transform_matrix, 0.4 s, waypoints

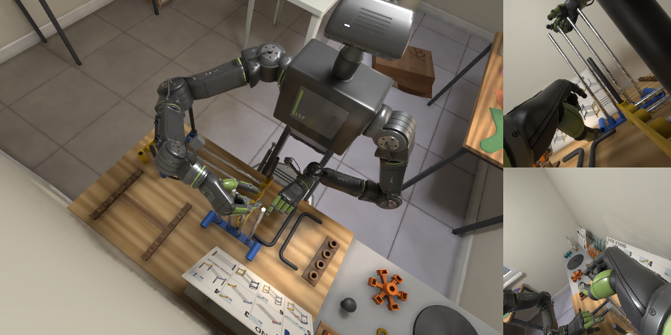R 449 -5 434, -65 66 -38, 71 71 0, 7, tips 15 31 124, 15 63 126, 7 43 74, -10 40 66, -22 39 59. L 339 41 122, 75 -13 -64, -63 11 -77, 50, tips 15 -3 124, 15 -91 125, 7 -44 74, -10 -41 66, -21 -39 59. Base. Camera 682 55 1037, -43 -17 -89, -55 83 11
right matrix: -0.268 0.708 -0.653 0.449 0.264 0.706 0.657 -0.005 0.926 0.003 -0.377 0.434; gripper: 0.007; thumb: 0.015 0.031 0.124; index: 0.015 0.063 0.126; middle: 0.007 0.043 0.074; ring: -0.010 0.040 0.066; little: -0.022 0.039 0.059
left matrix: -0.174 -0.633 0.754 0.339 -0.985 0.114 -0.132 0.041 -0.003 -0.765 -0.644 0.122; gripper: 0.050; thumb: 0.015 -0.003 0.124; index: 0.015 -0.091 0.125; middle: 0.007 -0.044 0.074; ring: -0.010 -0.041 0.066; little: -0.021 -0.039 0.059
base: 0.000 0.000 0.000

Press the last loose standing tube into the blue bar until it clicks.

right matrix: -0.267 0.709 -0.652 0.449 0.264 0.705 0.658 0.013 0.927 0.003 -0.375 0.418; gripper: 0.008; index: 0.015 0.062 0.126; little: -0.021 0.039 0.059
left matrix: -0.174 -0.634 0.754 0.340 -0.985 0.115 -0.131 0.041 -0.003 -0.765 -0.644 0.122; gripper: 0.049; thumb: 0.016 -0.003 0.124; index: 0.016 -0.091 0.125; middle: 0.007 -0.044 0.073; ring: -0.010 -0.041 0.065; little: -0.021 -0.039 0.060
